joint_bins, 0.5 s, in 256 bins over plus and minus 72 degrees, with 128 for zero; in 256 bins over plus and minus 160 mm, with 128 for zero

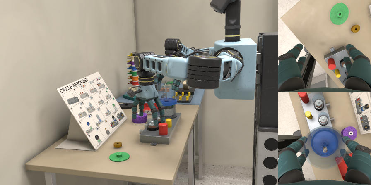R joints 72 49 -61 132 -91 87 -84, 365 -69 187, 11 36 -93, 96 -28 0, 83, tips 19 -49 131, 19 50 132, -19 49 132, -19 -50 132. L joints 125 81 -120 130 -83 90 16, 362 299 150, 0 -1 -100, 86 -52 0, 105, tips 19 60 131, 19 -61 131, -19 -60 131, -19 60 131. Torso joints 700. Base. Camera 69 1327 506, 29 -93 -23, -96 -29 -5

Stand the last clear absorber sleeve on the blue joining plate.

127 128 127 128 127 128 128 157 128 128 128 128 128 128 128 128 128 128 128 128 128 128 128 128 128 128 128 238 128 128 128 128 128 128 128 128 128 128 128 128 128 128 128 128
